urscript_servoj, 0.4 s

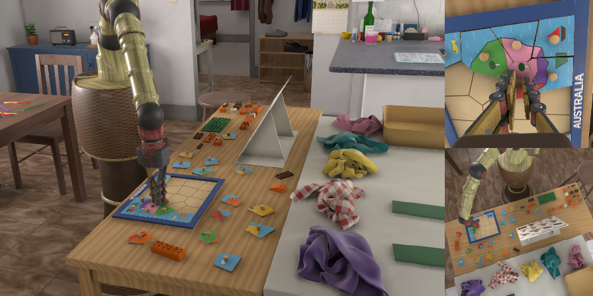R joints 31 54 26 55 0 44 42, 659 -377 34, 0 0 -100, -96 -28 0, 9. Torso joints 307. Base. Camera 1633 -1225 725, -59 72 -38, 78 62 -3
servoj([0.5418, 0.9503, 0.4624, 0.9544, 0.0028, 0.7721, 0.7396])
rq_move(238)
set_torso([0.307])
set_base([0.000, 0.000, 0.0000])

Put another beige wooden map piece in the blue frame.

servoj([0.5415, 0.9512, 0.4629, 0.9543, 0.0016, 0.7710, 0.7409])
rq_move(206)
